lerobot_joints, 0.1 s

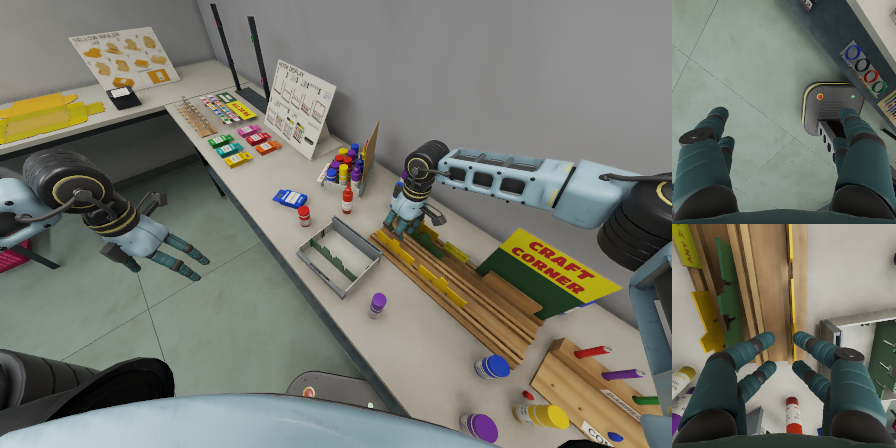R joints 95 26 -109 81 -82 74 98, 526 -109 102, -1 1 -100, -71 71 1, 18, tips 19 -17 131, 19 17 131, -19 17 131, -19 -17 131. L joints 87 107 -85 136 -88 91 -62, 299 388 181, 0 0 -100, 0 -100 0, 112, tips 19 66 131, 19 -66 131, -19 -66 131, -19 66 131. Torso joints 662. Base. Camera 128 13 596, 62 9 -78, 15 -99 0
{"right_j1.pos": 95.2, "right_j2.pos": 25.7, "right_j3.pos": -109.4, "right_j4.pos": 80.8, "right_j5.pos": -81.7, "right_j6.pos": 73.6, "right_j7.pos": 98.1, "right_grip.pos": 16, "right_thumb_x.pos": 18.6, "right_thumb_y.pos": -16.7, "right_thumb_z.pos": 130.7, "right_index_x.pos": 18.6, "right_index_y.pos": 17.3, "right_index_z.pos": 131.0, "right_middle_x.pos": -18.6, "right_middle_y.pos": 17.1, "right_middle_z.pos": 130.8, "right_ring_x.pos": -18.6, "right_ring_y.pos": -16.6, "right_ring_z.pos": 130.7, "left_j1.pos": 87.3, "left_j2.pos": 107.4, "left_j3.pos": -85.1, "left_j4.pos": 135.5, "left_j5.pos": -87.7, "left_j6.pos": 91.0, "left_j7.pos": -61.8, "left_grip.pos": 100, "left_thumb_x.pos": 18.6, "left_thumb_y.pos": 66.1, "left_thumb_z.pos": 131.0, "left_index_x.pos": 18.6, "left_index_y.pos": -66.1, "left_index_z.pos": 131.0, "left_middle_x.pos": -18.6, "left_middle_y.pos": -66.1, "left_middle_z.pos": 131.0, "left_ring_x.pos": -18.6, "left_ring_y.pos": 66.1, "left_ring_z.pos": 131.0, "t1.pos": 662.1, "forward.pos": 0.0, "left.pos": 0.0, "turn_left.pos": 0.0}

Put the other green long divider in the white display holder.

{"right_j1.pos": 94.4, "right_j2.pos": 30.3, "right_j3.pos": -109.8, "right_j4.pos": 76.2, "right_j5.pos": -81.8, "right_j6.pos": 73.7, "right_j7.pos": 92.5, "right_grip.pos": 16, "right_thumb_x.pos": 18.6, "right_thumb_y.pos": -16.6, "right_thumb_z.pos": 130.7, "right_index_x.pos": 18.6, "right_index_y.pos": 17.4, "right_index_z.pos": 130.9, "right_middle_x.pos": -18.6, "right_middle_y.pos": 17.7, "right_middle_z.pos": 130.8, "right_ring_x.pos": -18.6, "right_ring_y.pos": -17.1, "right_ring_z.pos": 130.6, "left_j1.pos": 87.3, "left_j2.pos": 107.4, "left_j3.pos": -85.1, "left_j4.pos": 135.5, "left_j5.pos": -87.7, "left_j6.pos": 91.0, "left_j7.pos": -61.9, "left_grip.pos": 100, "left_thumb_x.pos": 18.6, "left_thumb_y.pos": 66.1, "left_thumb_z.pos": 131.0, "left_index_x.pos": 18.6, "left_index_y.pos": -66.1, "left_index_z.pos": 131.0, "left_middle_x.pos": -18.6, "left_middle_y.pos": -66.1, "left_middle_z.pos": 131.0, "left_ring_x.pos": -18.6, "left_ring_y.pos": 66.1, "left_ring_z.pos": 131.0, "t1.pos": 662.1, "forward.pos": 0.1, "left.pos": 0.1, "turn_left.pos": 0.0}
